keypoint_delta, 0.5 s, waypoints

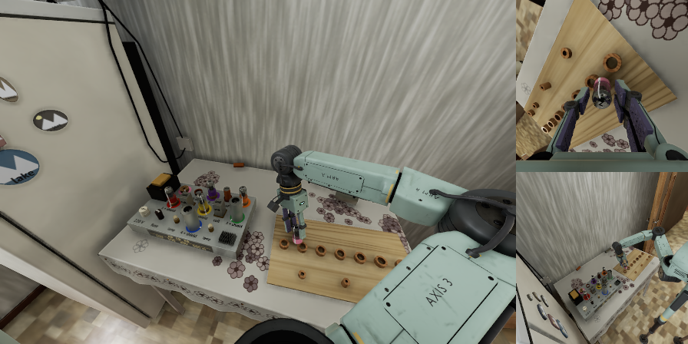R 127 499 332, 19 94 -27, -50 33 80, 42. Base. Head 20 38. Camera 567, 0 62 79, 100 0 0

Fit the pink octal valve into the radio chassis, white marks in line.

R502506498487509520511493482 B500500500
